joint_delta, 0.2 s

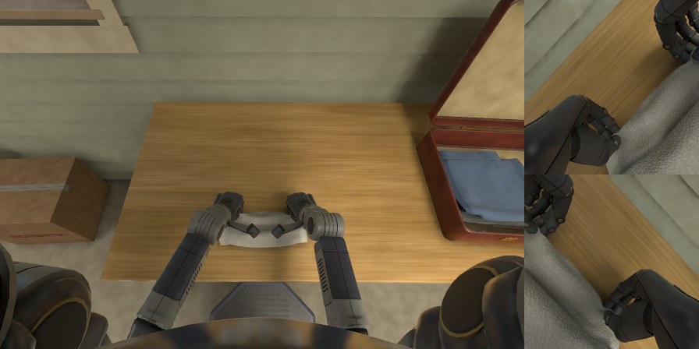R joints 35 -21 -38 95 -2 -44 -18, 376 -92 815, -1 0 -100, 96 28 -1, 0, tips 15 45 121, 20 60 125, 4 57 124, -12 53 122, -28 55 110. L joints -7 -15 -12 95 -8 -43 8, 376 90 815, 1 0 -100, -97 23 -1, 0, tips 17 -45 122, 22 -60 126, 4 -56 125, -13 -53 122, -28 -54 109. Torso joints 716. Base. Head 1 60. Camera 97 2 1561, 50 1 -87, 2 -100 0

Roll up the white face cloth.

R501502499496498499502500t503519491i500482493m501494497r500500500l500501500 L530498477493500498489500t501480491i498518493m500507497r500500500l500501500 T499 B500500500 E500499
